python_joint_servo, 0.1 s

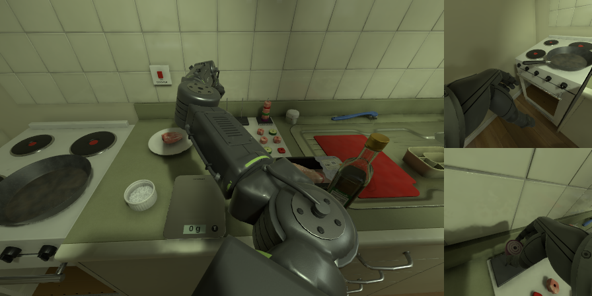R joints 98 23 101 42 -117 -45 53, 558 -714 144, 40 -9 -91, -23 -97 -1, 20, tips 12 15 104, 12 59 105, 5 38 53, -9 35 47, -18 35 43. L joints 113 89 -96 125 87 -60 59, 459 295 211, 9 -46 -88, -98 -18 0, 72, tips 13 3 104, 18 -82 105, 4 -82 105, -11 -82 102, -23 -83 89. Torso joints 747. Base. Head -58 40. Camera 98 -72 497, 41 -65 -64, -85 -53 0
right.servo_j([1.716, 0.393, 1.758, 0.732, -2.036, -0.781, 0.933])
right.gripper.move(0.020)
right.move_thumb(0.012, 0.015, 0.104)
right.move_index(0.012, 0.059, 0.105)
right.move_middle(0.005, 0.038, 0.053)
right.move_ring(-0.009, 0.035, 0.047)
right.move_little(-0.018, 0.035, 0.043)
left.servo_j([1.978, 1.558, -1.680, 2.186, 1.525, -1.046, 1.032])
left.gripper.move(0.072)
left.move_thumb(0.013, 0.003, 0.104)
left.move_index(0.018, -0.082, 0.105)
left.move_middle(0.004, -0.082, 0.105)
left.move_ring(-0.011, -0.082, 0.102)
left.move_little(-0.023, -0.083, 0.089)
torso.move(0.747)
base.move(0.000, 0.000, 0.000)
head.move(-1.011, 0.696)

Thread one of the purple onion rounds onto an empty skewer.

right.servo_j([1.630, 0.394, 1.790, 0.736, -1.989, -0.720, 0.940])
right.gripper.move(0.006)
right.move_thumb(0.013, 0.027, 0.102)
right.move_index(0.014, 0.046, 0.102)
right.move_middle(0.005, 0.037, 0.053)
left.move_middle(0.004, -0.083, 0.105)
head.move(-1.009, 0.697)
